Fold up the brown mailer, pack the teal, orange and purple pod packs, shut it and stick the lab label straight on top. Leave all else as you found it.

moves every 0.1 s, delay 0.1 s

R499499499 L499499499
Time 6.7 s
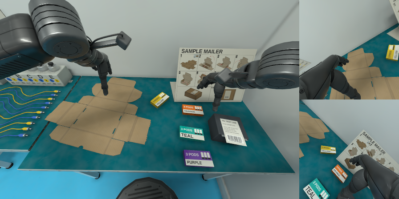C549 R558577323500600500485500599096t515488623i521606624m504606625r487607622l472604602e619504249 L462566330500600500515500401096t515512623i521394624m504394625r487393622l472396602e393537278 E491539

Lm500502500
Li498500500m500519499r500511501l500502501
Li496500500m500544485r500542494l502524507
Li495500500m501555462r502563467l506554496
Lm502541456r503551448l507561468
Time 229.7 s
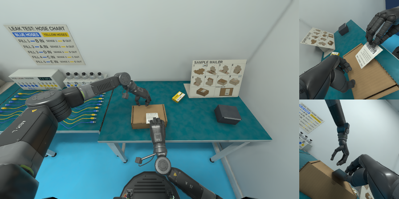C548 R504638330495553585490415552000t515539625i521553626m504554626r487555621l472556609e575632231 L486636362497600499400497491030t515476624i521431626m504430626r487430622l472428609e412572308 E500547

R500496500t500507498i499495498m500499499r500492500l500493500 L491496499
R501481502499500500500t501515493i499492496m500497497 L499499499500500500500
R501465506498500500500t502522489i499490495m500496496l501497500
R500462519498500500500t503522490i499492496m500495497
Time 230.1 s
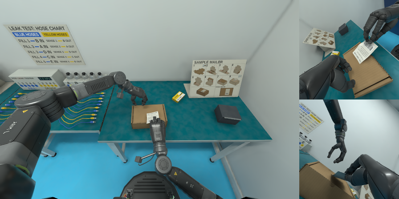C548 R504632331495554584490416553000t515539624i521549625m504553625r487548622l472549609e574633231 L483635362497600500400497491030t515476624i521431626m504430626r487430622l472428609e410572307 E500547

R498470532498500500500t503523491i499491496m500494498r500499500l500499500
R497483542498500499500e489501536
R497491544e490499538
R498497540498500500500m501494497e492497534
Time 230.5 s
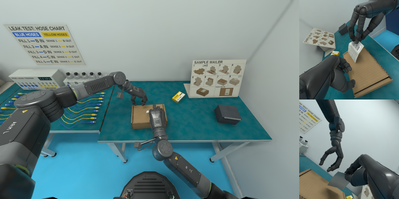C548 R504624345495556583489417555000t514540624i521549625m504553625r487547622l472549609e570633243 L483635362497600500400497491030t515476624i521431626m504430626r487430622l472428609e410572307 E500547

R499498533 L501499500
R499498519
hold
hold
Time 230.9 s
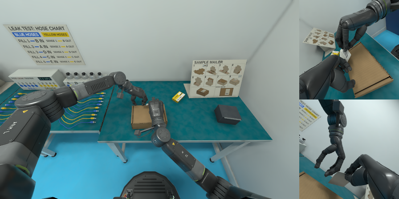C548 R503624354495557582490418557000t515540624i521549625m504553625r487547622l472549609e567632250 L483635362497600499400497491030t515476624i521431626m504430626r487430622l472428609e410572306 E500547

R501499498
hold
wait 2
R501499498
Rt504523490
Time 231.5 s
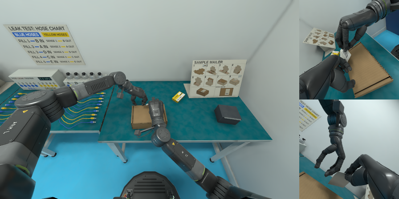C548 R503624354495557582490418556000t515540624i521549625m504553625r487547622l472549609e567632250 L483635362497600499400497491030t515476624i521431626m504430626r487430622l472428609e410572307 E500547

hold
R501499499
hold
hold
R501501497499501506500e503500501
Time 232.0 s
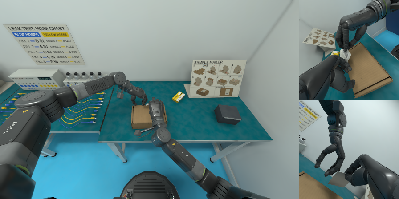C548 R503624354495557582490418556000t515540624i521549625m504553625r487547622l472549609e568632250 L483635362497600500400497491030t515476624i521431626m504430626r487430622l472428609e410572307 E500547

R502503496499502513500e504499501
R502504495499503517500e501501496
R502506494499503516500
R501513490500502511500
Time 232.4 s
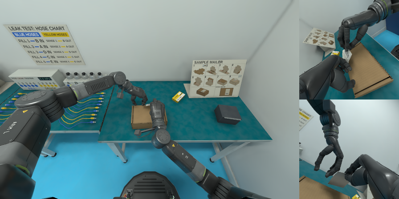C548 R503626352487557581507419558000t515540624i521549625m504553625r487547622l472549609e568633248 L483635362497600499400497491030t515476624i521431626m504430626r487430622l472428609e410572307 E500547

R501520486501501505500
R501524485502501501500
R501524485502501500500
R501522487502500500500
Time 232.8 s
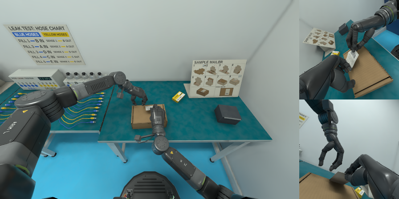C548 R504634347486555583511418556000t515540624i521549625m504553625r487547622l472549609e568633242 L483635362497600500400497491030t515476624i521431626m504430626r487430622l472428609e410572307 E500547

R501519489502500500500
R501517491502500500500
R501514493
R501509496t505523490i499492497m500493497
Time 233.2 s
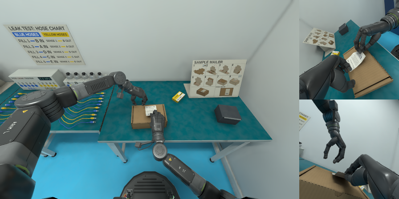C548 R504641344486553584511417554000t515540624i521549625m504553625r487547622l472549609e569633240 L483635362497600500400497491030t515476624i521431626m504430626r487430622l472428609e410572307 E500547

R501503498
Rr501497498
hold
hold
R501500500500501500500 L518504499499500500500
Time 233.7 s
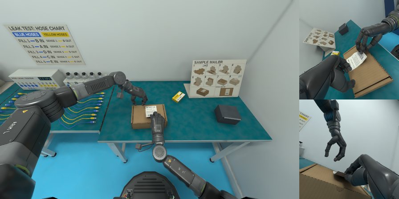C548 R504642343486552584511417554000t515541624i522549625m504553625r487547621l472549609e569633240 L483635362497600500400497491030t515476624i521431626m504430626r487430622l472428609e410572307 E500547

R501500500500502500500 L535509499497500500500
L542519499496500500500
R501500500500502500500 L532524501497500500500
L518523500498500500500
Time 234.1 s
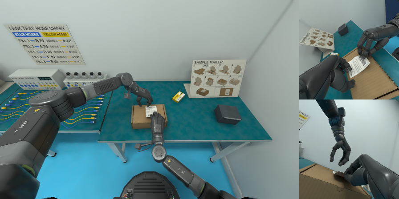C548 R504642343487552584512417554000t516541624i522549625m504553625r487547621l472549609e568634240 L495640362497600496400496491030t515476624i521431626m504431626r487430622l472428609e422577310 E500547

L507515500
L501510500
L500509499
L500505499
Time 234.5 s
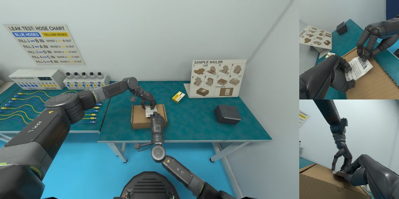C548 R504642343488552584512416554000t515541624i522549625m504553625r487547621l472549609e568634239 L498646362497600494400496491029t515476624i521431626m504431625r487430622l472428609e425580310 E500547

L499504499m500499500
hold
Lm500498501
Li501500500
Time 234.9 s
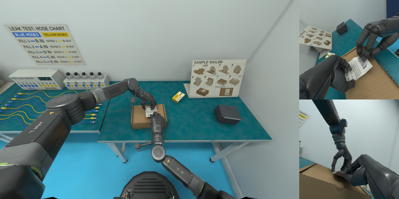C548 R504642344488552584512416554000t515540624i522549625m504553625r488547621l472549609e568634240 L498647362498600495400497491029t515476624i521431626m504432624r487430622l472428609e425580310 E500547

Lm500497502
L499503499
hold
Li500499500
Lm500496502
hold
R500499500
Lm499495502
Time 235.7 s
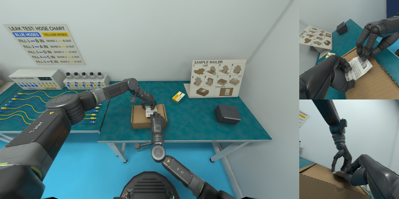C548 R504642344488552584512416554000t515540624i522549625m504553625r488547621l472549609e568634240 L498647362498600495400497491029t515476624i521431625m504432624r487430622l472428609e425580310 E500547

Lm499495503
R500499500500500501500
hold
Lm500494503
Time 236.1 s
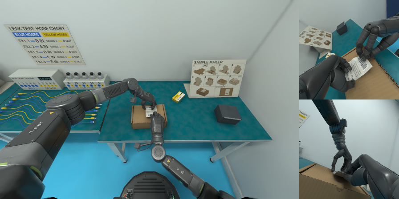C548 R504642344488552584513416553000t515540624i522549625m504553625r488547621l472549609e568634240 L498647362498600495400497491029t515476624i521430625m504432625r487430622l472428609e425580310 E500547

R500500500t502512496i499496498m500496498r500499500
Rt501500500i500501500m500499500r500501500 Lm500493503
Rt500499500m500501500l500501500
Rt500499500i500502501m500502500r500502500l500502500
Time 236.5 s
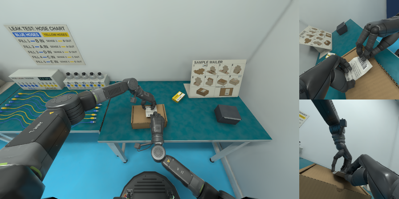C548 R504642344488552584513416553000t515539625i521549625m504553626r487547621l472549609e568634240 L498646362498600495400497491029t515476624i521430625m504432625r487430622l472428609e425580310 E500547

Rt500499499i500504501m500503500r500503500l500503500
Rt501498499i500505501m500504500r500503500l500504500 Lm500492502
Rt500492499i500509499m500508500r500511500l499512500 Lm500492503
Rt501489500i500518500m500508500r500509500
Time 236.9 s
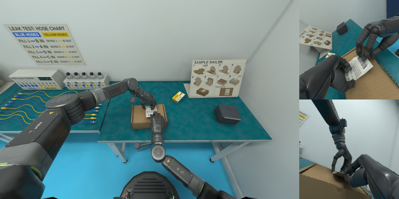C548 R504642344488552584513417554002t515536624i521550625m504557625r488551621l472552609e568634240 L498647362498600495400497491029t515476624i521430625m504432625r487430622l472428609e425580310 E500547

Rt501489500i500514500r500509500l500510500
Rt501492500i500507500m500502500r500507501l501506500 Lm499492503
hold
Ri500498500 Lm499491503
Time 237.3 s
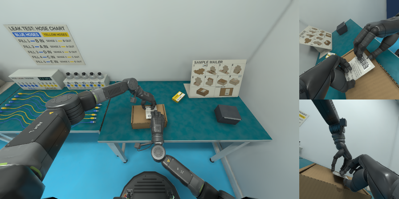C548 R504643344488552584513416553024t514525624i521565626m504563625r487562622l472565609e568634240 L498647362498600495400497491029t515476624i521430625m504432625r487430622l472428609e425580310 E500547

Rt502500500i500499500r500501500
Rt502501500
Rt502502500
Lm499491503
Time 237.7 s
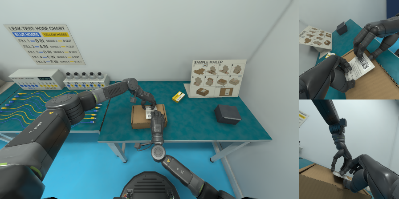C548 R504642344488552584513416553024t514525624i521563625m504563625r487564622l472566609e568634240 L498647362498600495400497491029t515476624i521430625m504431625r487430622l472428609e425580310 E500547

Rt502502501
Rt502502501 Lm499490503
R500499497
R500498492t502502500 Lm500490503
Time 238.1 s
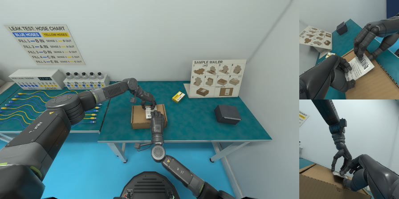C548 R504642344488552584513417553021t515527625i521563625m504563625r487564622l472566609e568634240 L498647362497600495400497491030t515476624i521430625m504431625r487430622l472428609e425580310 E500547

R501497488t501501500
R502496486t499502500
R502495485t499502500
R501494482
